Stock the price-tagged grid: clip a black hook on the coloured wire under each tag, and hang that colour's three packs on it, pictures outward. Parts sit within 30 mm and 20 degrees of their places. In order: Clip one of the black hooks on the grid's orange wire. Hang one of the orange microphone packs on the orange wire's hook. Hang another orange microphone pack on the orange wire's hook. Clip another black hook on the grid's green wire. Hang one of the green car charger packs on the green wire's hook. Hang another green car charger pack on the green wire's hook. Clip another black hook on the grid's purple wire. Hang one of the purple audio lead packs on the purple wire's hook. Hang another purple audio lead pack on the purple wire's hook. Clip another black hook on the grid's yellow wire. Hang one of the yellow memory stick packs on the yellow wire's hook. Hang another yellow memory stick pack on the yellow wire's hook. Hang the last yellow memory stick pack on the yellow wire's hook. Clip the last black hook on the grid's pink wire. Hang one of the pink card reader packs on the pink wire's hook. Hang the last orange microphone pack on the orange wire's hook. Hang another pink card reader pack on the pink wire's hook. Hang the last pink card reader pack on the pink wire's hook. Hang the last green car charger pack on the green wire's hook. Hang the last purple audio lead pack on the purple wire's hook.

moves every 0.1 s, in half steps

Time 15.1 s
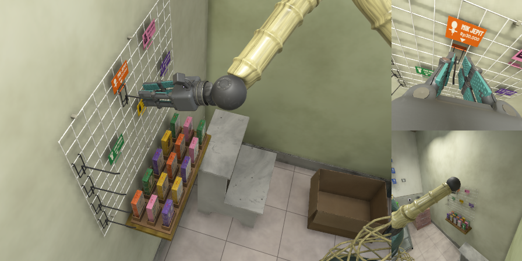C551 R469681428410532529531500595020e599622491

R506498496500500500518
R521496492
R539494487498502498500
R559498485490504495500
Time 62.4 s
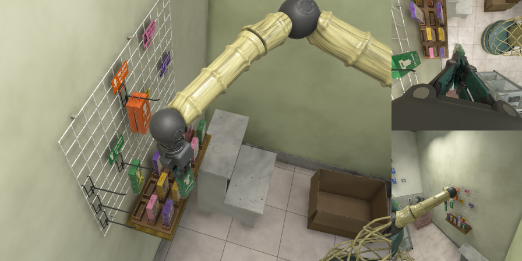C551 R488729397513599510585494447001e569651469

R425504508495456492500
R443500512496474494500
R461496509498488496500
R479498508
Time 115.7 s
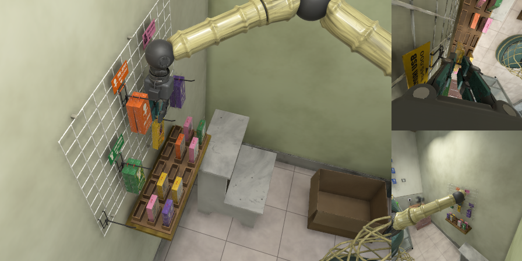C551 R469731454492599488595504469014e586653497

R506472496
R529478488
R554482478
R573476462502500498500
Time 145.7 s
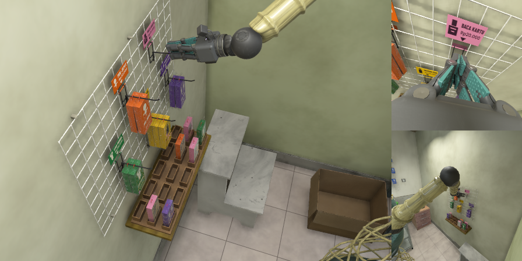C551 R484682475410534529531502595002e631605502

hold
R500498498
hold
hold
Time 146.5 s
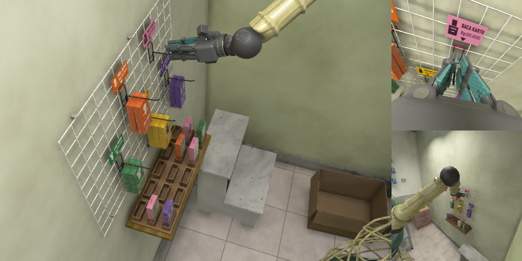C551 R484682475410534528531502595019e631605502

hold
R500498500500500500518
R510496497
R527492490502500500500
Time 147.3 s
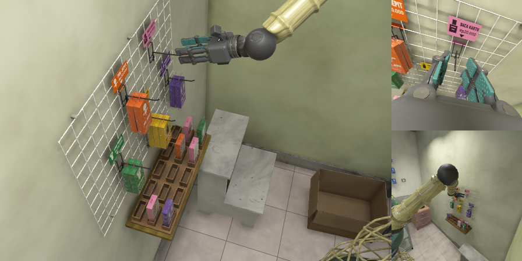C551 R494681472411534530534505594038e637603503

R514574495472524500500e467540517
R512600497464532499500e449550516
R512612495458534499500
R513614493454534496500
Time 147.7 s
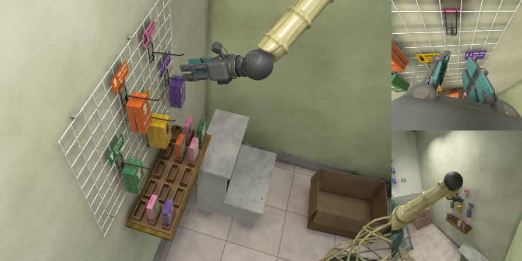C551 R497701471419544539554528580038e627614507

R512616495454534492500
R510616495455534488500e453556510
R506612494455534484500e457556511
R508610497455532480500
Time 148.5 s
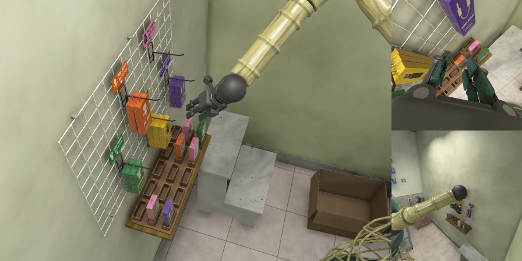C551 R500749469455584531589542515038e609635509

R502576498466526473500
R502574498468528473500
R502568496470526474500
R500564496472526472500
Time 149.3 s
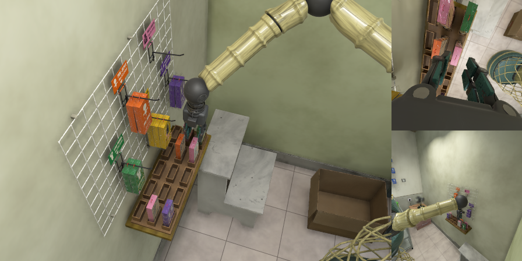C551 R499777469499600501595501469038e595658508

R492506501
hold
hold
R500500500
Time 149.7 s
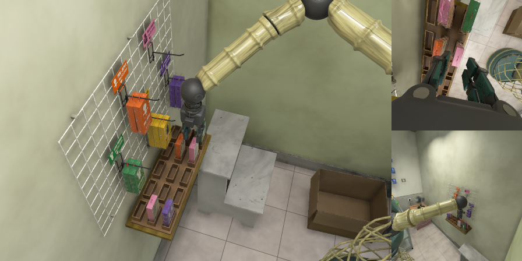C551 R498778469500600500595500468038e594660507

hold
hold
R502524498500500500488
R504546498
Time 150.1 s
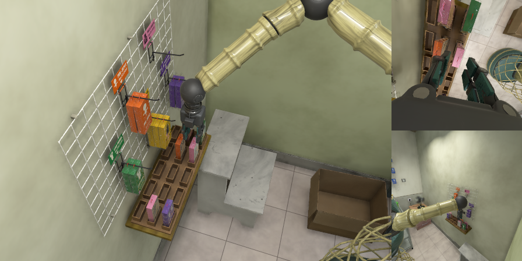C551 R498778470500600500595500468038e594661507

R504544500
R502524500500500500474
R502510500
R502500498500500500500
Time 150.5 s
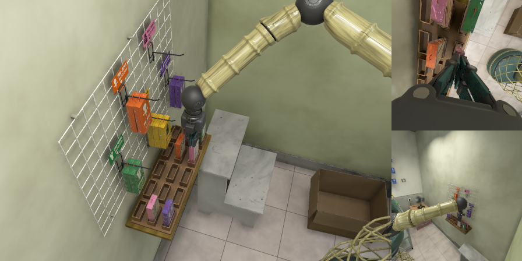C551 R498787470501600500595500468001e592664506

hold
hold
R500486500
R500468500
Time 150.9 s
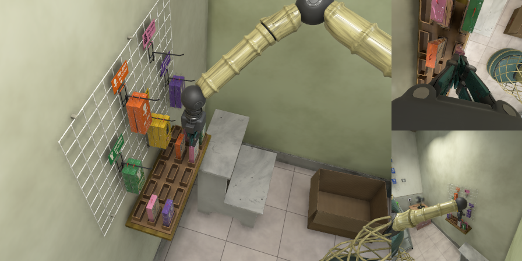C551 R498786470501600500595499468000e592664507

R500452498
R502442498500506500500
R508436497500526502500
R515432493502546506500
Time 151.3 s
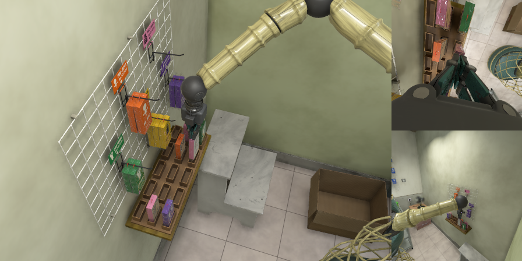C551 R499774469499600500592500460000e596657508

R523420492501564508500
R529408490499576508500
R531404490495582508500
R531406490496584506500
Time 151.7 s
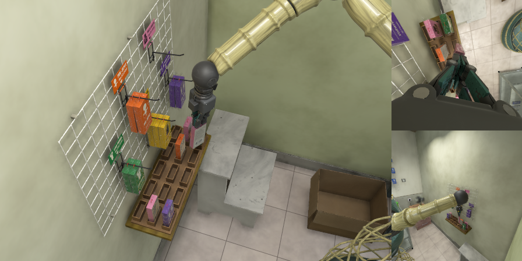C551 R505755468493600502557505418000e606643511

R529408490494582504500
R527406490494580504500
R529404492494582502500
R527404490492582499500
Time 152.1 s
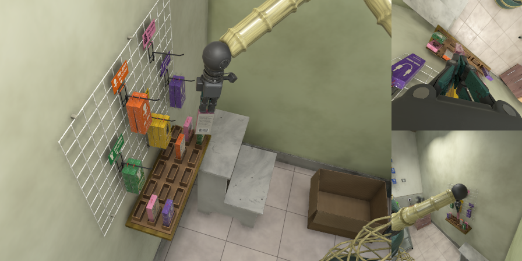C551 R511734466491600502497502400000e616629511

R525404490492582497500
R521402492492582495500
R516402495492582493500
R512402495493582491500
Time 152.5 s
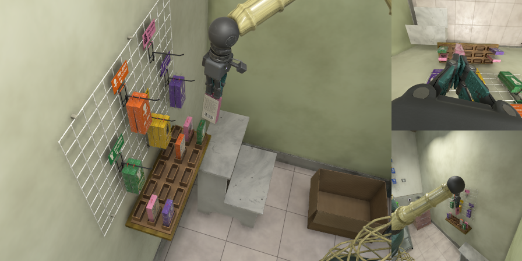C551 R516713465494600501439497421000e624617508

R506402496495582490500
R496402500495582488500e506440450
R482406503497582486500
R467412507499582484500
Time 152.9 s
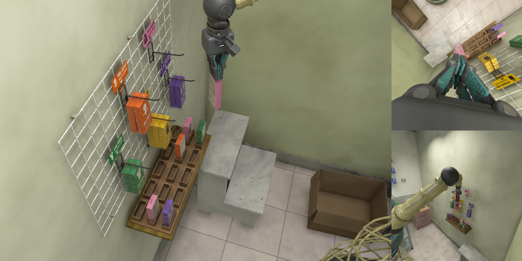C551 R515692465503600498404502472000e625604498

R447432514501578482500
R434454519502572480500
R434476519501554484500
R442488518501532488500
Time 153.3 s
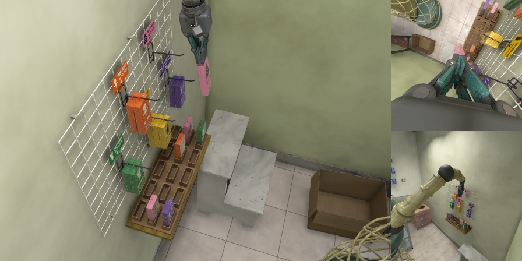C551 R503680469515599494404516525000e612602484

R463494513501514492500
R479498506500504496500
R492498501
hold
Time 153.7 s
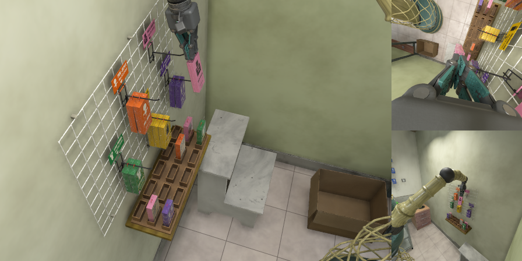C551 R497679471519598493407520531000e605606480

R500500498500500500500
hold
hold
R490498499
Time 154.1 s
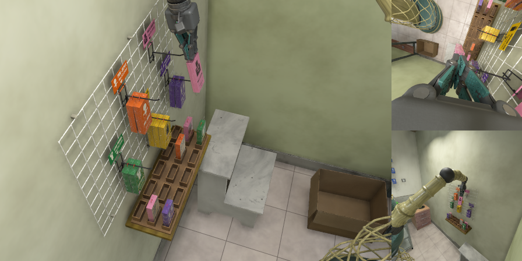C551 R496680471519598493407520531000e604606480

R480498500500500498500
R476500502
R478502504
R482500505
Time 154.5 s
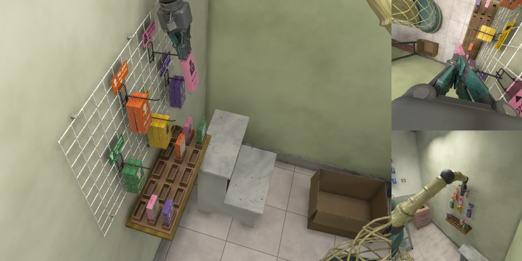C551 R491680472520598493407521531000e600609478

R484500505e486520505
R484504505502500504500e491522513
R481512507503500508500e497516514
R475508508505500514500e501506510
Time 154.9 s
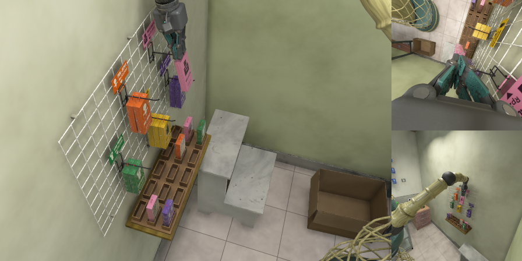C551 R488681474517598494407518531000e597613479

R467504509505500518500e504500506
R463504509506500523500
R463506509508500523500
R469504510507500519500
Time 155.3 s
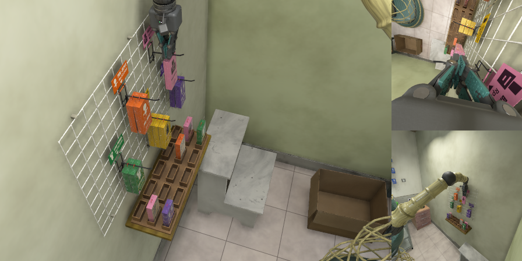C551 R479683476501600500405501531000e598612480

R477500506505500514500
R490500503
R498498500
R500498498500500502500
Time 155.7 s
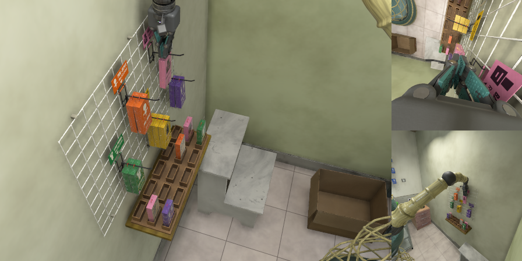C551 R476683477496600501405496531000e598612480

hold
hold
R500498498500500500510
R500498498500500500508
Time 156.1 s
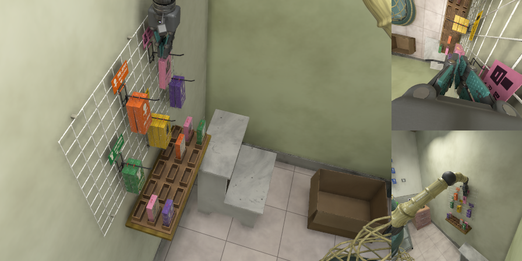C551 R476683477495600501405495531004e599612481

hold
hold
hold
R502492498
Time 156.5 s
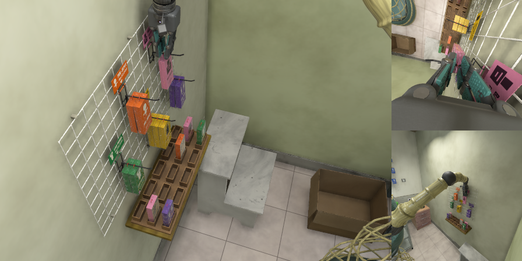C551 R476683477495600501405495531014e599612481

R502484498
R502476496
R508474495
R527480490
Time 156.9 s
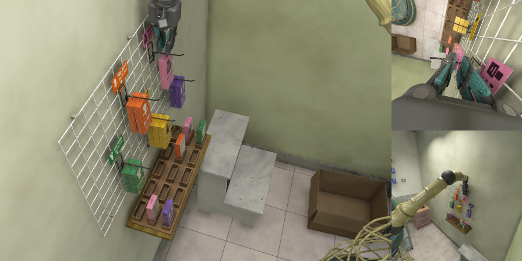C551 R477678477495600501405495531014e600610480

R553490484
R582496474
R603500466502500502500
R611504462502500504500
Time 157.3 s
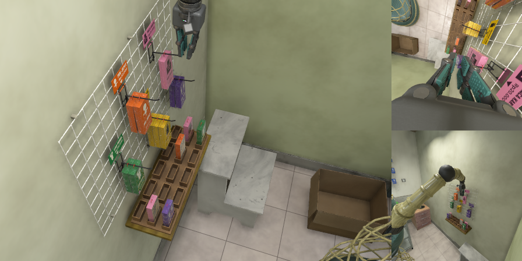C551 R497678471493600502405493531014e615602486

R611512462500500504500
R599528468500500502500
R578546474500500502500
R541568485
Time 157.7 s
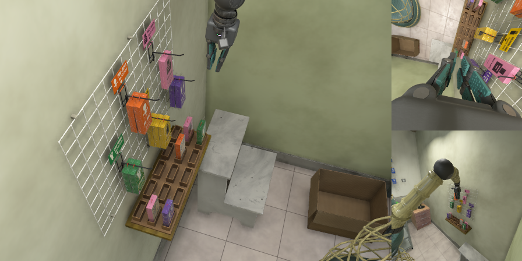C551 R515684464490599503406490531014e633596493

R504584496502500500524
R471600506502500502500
R453606512500500504500
R447604516500500504500
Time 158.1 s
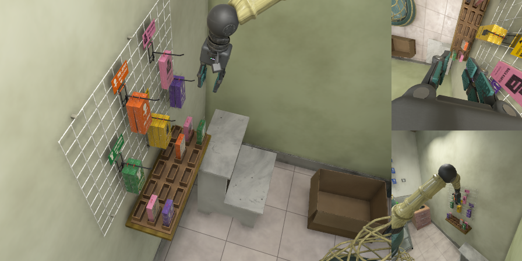C551 R510708466488599503406488531038e625602494

R446602518502500504500
R447604514502500506500
R449608512502500506500
R455608513502500506500
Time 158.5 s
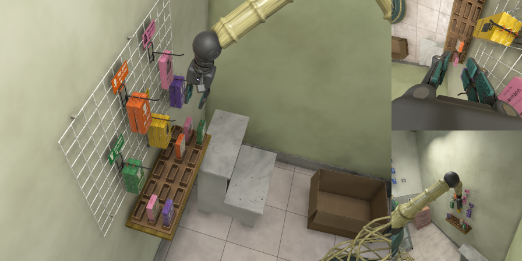C551 R499732469486599505406485531038e610612493

R461610513502500506500
R465610509502500506500
R471612506502500506500
R478614504502500506500
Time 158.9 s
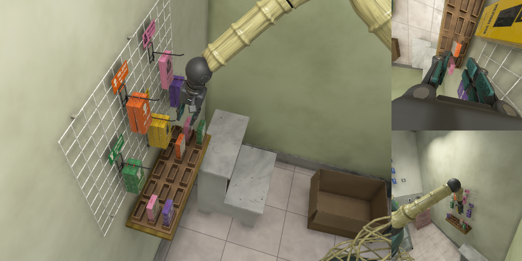C551 R492757471482598505407482531038e596625491

R482612505502500506500
R486594505
R488574503502500504500
R488544503
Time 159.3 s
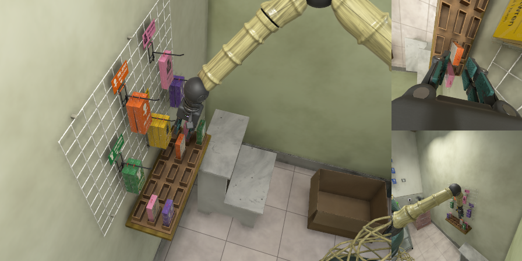C551 R489775473480598506407479531038e587637488

R488520501
R494506502
R498500502
hold
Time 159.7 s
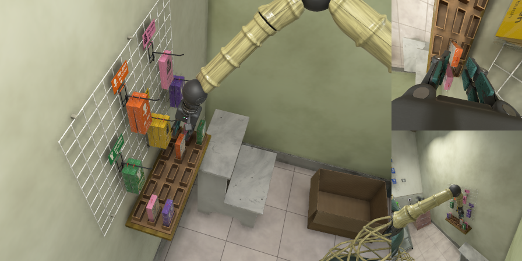C551 R488778473480598507407479531038e585639488

hold
R502524498497500492494
R502548500495500484500
R502548502495500486500
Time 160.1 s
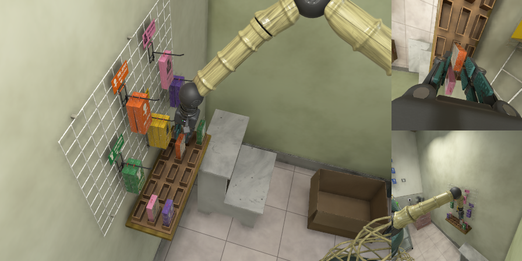C551 R488783473486599505406485531032e583646489

R500528500497500492468
R502508498
R502498496
hold
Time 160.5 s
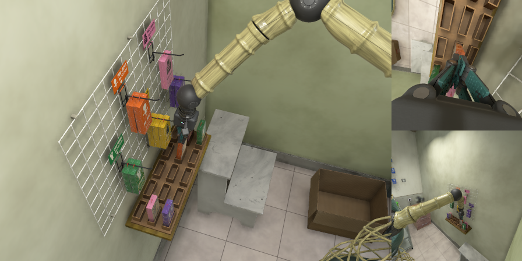C551 R488787473489599503406489532001e582650489

R500498500
R500486500
R502470498e506478496
R504452498
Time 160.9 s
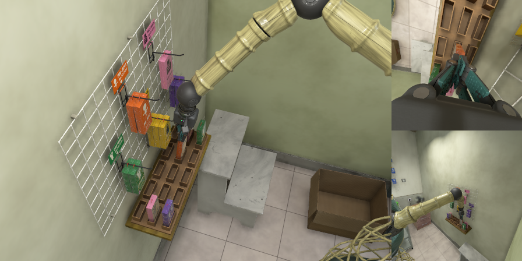C551 R488783473489599503406489532001e583647489

R506440494502494500500
R513434489502474496500
R519428481503454492500
R526416470505436492500
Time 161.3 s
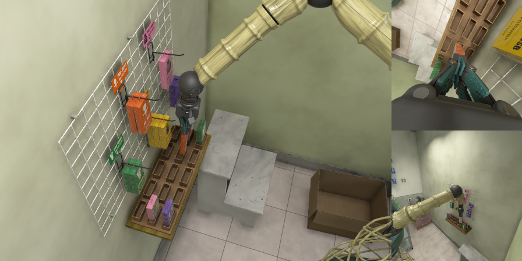C551 R491767470491600502401491507001e589639492

R529406458505424492500
R530402450503418490500
R528402446503418490500
R526404444501416490500
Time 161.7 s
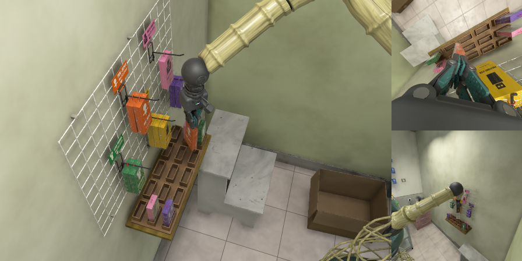C551 R498746459496600501415497447001e598632497

R527408442501416490500
R525408440499416492500
R521406437497418492500
R519406435497418492500
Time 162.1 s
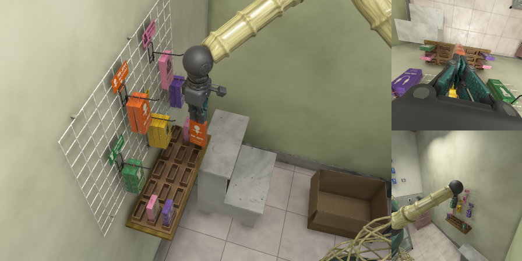C551 R502728448501600499456500410001e602628498

R515406435495416492500
R511406435494416494500
R507406434492416493500
R499404436492416493500
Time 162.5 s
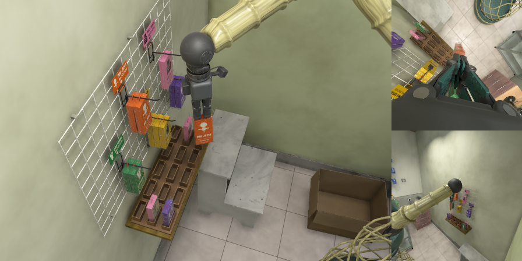C551 R505707434507600498518497402001e601625496

R489406439490418495500
R474410446488420495500
R458416453488420495500
R436436471488422497500
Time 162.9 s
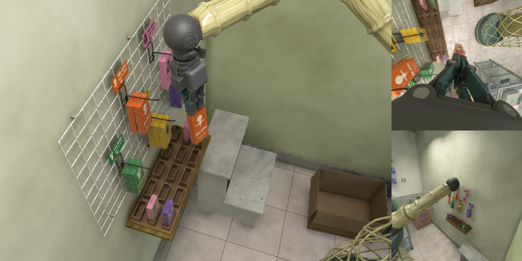C551 R498685422513599496577487438001e594624487

R423456488488430497500
R428476502490448495500
R439488511492468495500
R459496511496484498500
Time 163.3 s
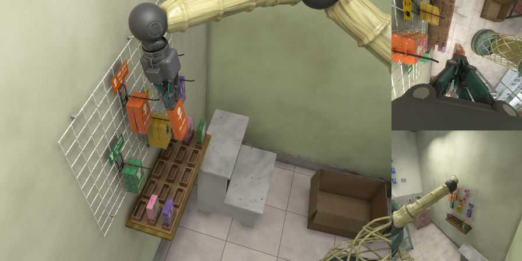C551 R484680423519598494592480467001e583630476

R475498506498496498500
hold
hold
R500500500
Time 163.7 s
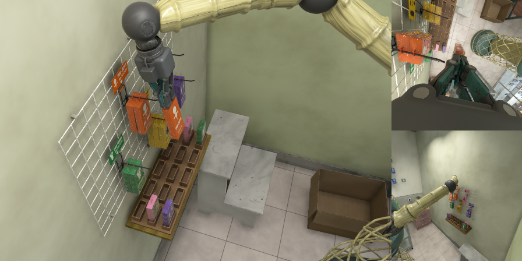C551 R481680423520598493593479469001e580631473

hold
hold
hold
R492498501
R482498505502498498500
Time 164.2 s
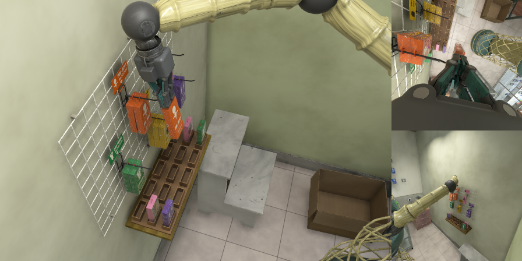C551 R481680424520598493593479469001e580632472

R477500506
R478502504
R482502505
R484500505
